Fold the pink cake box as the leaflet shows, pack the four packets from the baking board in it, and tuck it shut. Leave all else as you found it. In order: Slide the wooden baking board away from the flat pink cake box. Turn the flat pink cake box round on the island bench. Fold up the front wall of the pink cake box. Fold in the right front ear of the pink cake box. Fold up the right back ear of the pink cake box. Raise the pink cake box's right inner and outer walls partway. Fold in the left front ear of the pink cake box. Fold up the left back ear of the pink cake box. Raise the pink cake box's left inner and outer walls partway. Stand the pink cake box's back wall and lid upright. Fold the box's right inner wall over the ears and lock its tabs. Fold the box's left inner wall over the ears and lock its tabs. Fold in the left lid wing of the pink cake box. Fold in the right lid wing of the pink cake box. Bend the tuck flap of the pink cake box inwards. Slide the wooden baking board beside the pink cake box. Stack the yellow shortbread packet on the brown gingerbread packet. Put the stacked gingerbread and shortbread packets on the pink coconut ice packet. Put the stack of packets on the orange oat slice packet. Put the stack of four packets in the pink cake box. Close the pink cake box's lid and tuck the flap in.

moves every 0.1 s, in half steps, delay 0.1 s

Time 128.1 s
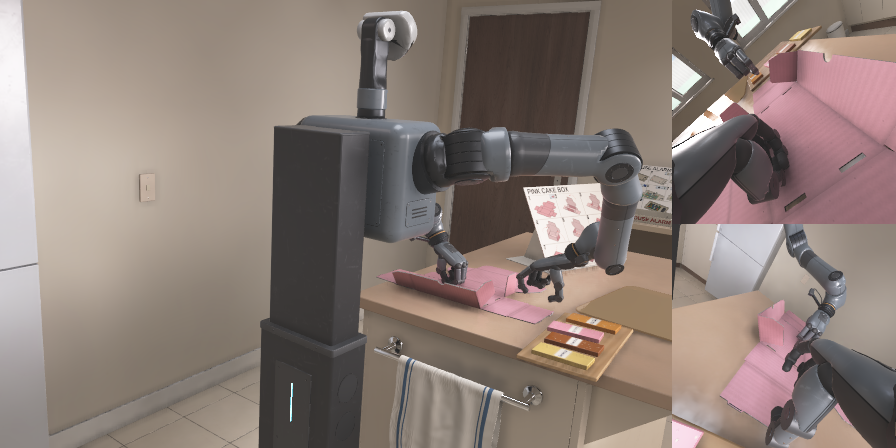C513 R643631627490599506425489566033t517512610i527580611m506544575r487540567e642530553 L593641683502600500425502566000t514451602i524457603m506457572r487460566e492576684

R506542498
R505516503
hold
hold
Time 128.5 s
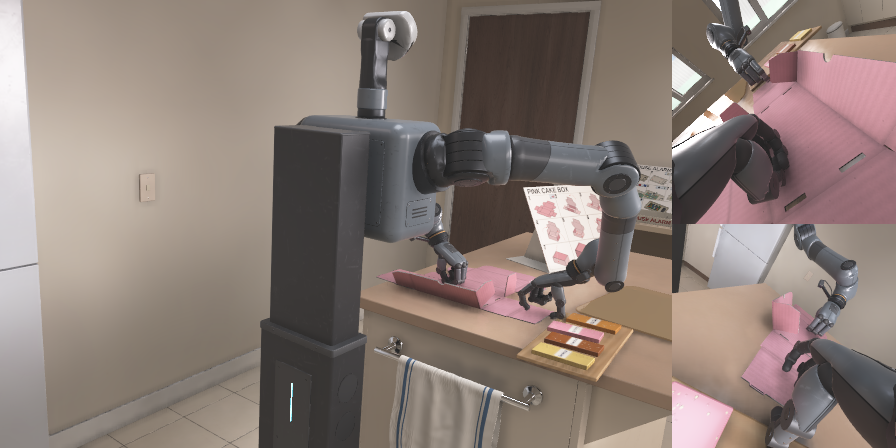C513 R643638626491599505425490566033t517512610i527580611m506544575r487540567e642533554 L593641683502600500425502566000t514451602i524457603m506457572r487460566e492576684

R508506506
R511510506
R511514506500498500500
R508516506
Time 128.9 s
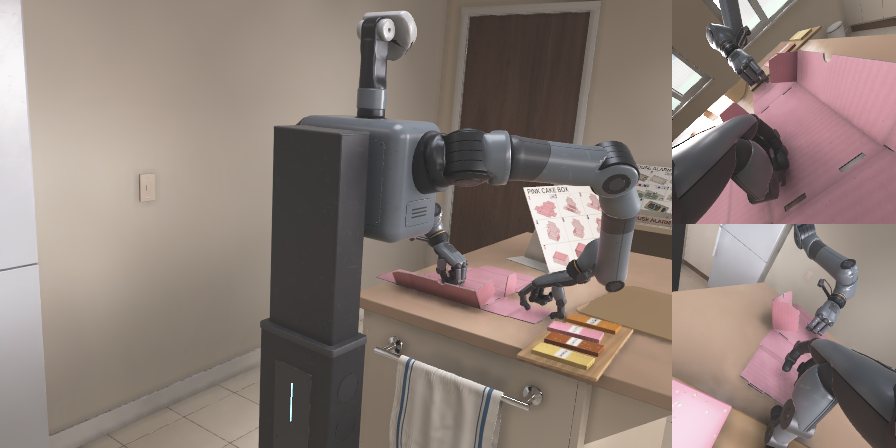C513 R644638626491599505425490566032t518513610i527580611m506544575r487540567e642533554 L593641683502600500425502566000t514451602i524457603m506457572r487460566e492576684

R508514503
R508512503
Rt497499501
hold
Rt496498501
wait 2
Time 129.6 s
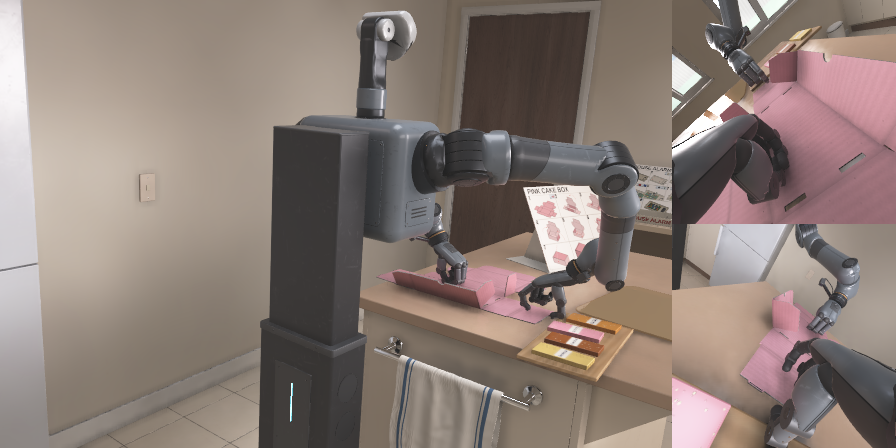C513 R644638626492600505425491565032t518513610i527580611m506544575r487540567e642533555 L593641683502600500425502566000t514451602i524457603m506457572r487460566e492576684

R507510505
R504510507
R499508511t497497501
R496508511
R496506511
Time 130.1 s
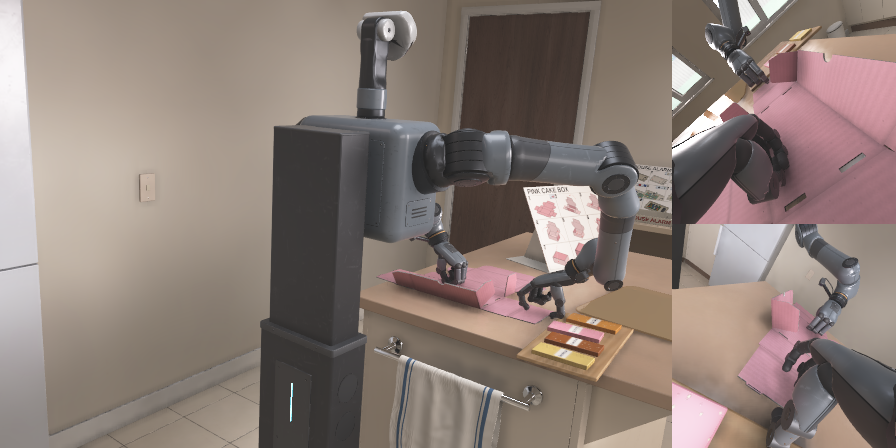C513 R643638627492600505425491565034t515511611i527580611m506544575r487540567e642533555 L593641683502600500425502566000t514451602i524457603m506457572r487460566e492576684

R496506511500500503500
R496506511t501501500
R498506510t502502499
R498506507t503502499
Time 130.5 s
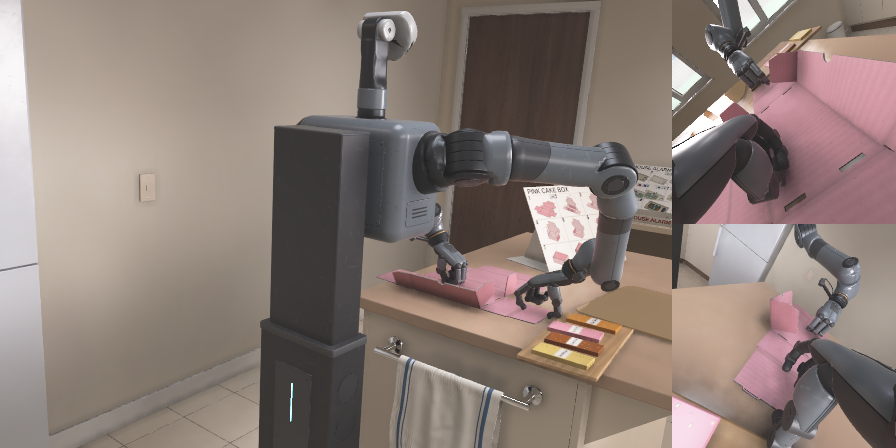C513 R642638629491599505425490565034t515511611i527580611m506544575r487540567e642534556 L593641683502600500425502566000t514451602i524457603m506457572r487460566e492576684

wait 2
Rt501501500
hold
R504506505
R502508506
R499510508
